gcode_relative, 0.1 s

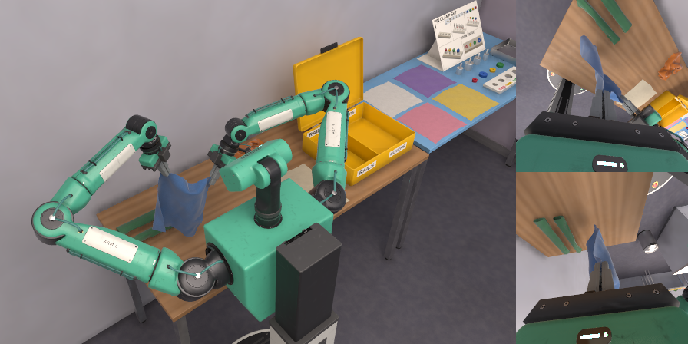R 443 -51 307, 0 58 -82, -100 1 0, 2. L 469 105 421, 0 -24 -97, 49 -85 21, 2. Base. Camera -689 591 1519, 59 -44 -67, -61 -79 -1

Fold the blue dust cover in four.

T1 G91 G1 X-2.2 Y-3.2 Z4.0 A-2.0 B-0.2 C0.0 S0.3
T2 G91 G1 X-4.0 Y1.8 Z-2.7 A-0.7 B1.1 C3.4 S0.0
